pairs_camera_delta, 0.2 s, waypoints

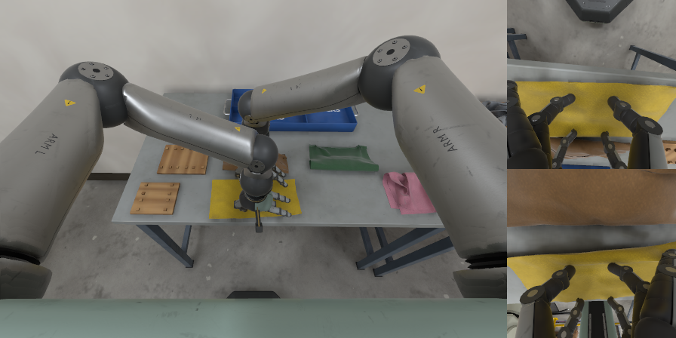R 4 45 747, -1 70 71, 100 0 1, 49, tips 0 -34 145, 23 101 130, 0 33 147, -23 102 129. L 6 127 690, 0 45 89, -100 0 0, 49, tips 0 34 145, 23 -103 129, 0 -33 147, -23 -103 129. Base. Head 0 54. Camera 665, 0 -58 -81

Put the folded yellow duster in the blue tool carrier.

R: position x=+0 y=+5 z=+5 grip=+1 thumb thumb_x=+0 thumb_y=+0 thumb_z=+0 index index_x=+0 index_y=+1 index_z=-1 middle middle_x=+0 middle_y=+0 middle_z=+0 ring ring_x=+0 ring_y=+0 ring_z=+0 | L: position x=+0 y=+4 z=+6 grip=+1 thumb thumb_x=+0 thumb_y=+0 thumb_z=+0 index index_x=+0 index_y=+1 index_z=+1 middle middle_x=+0 middle_y=+0 middle_z=+0 ring ring_x=+0 ring_y=+1 ring_z=+1 | base forward=+0 left=+0 turn_left=+0.0 | head pan=-0.1 tilt=+0.0
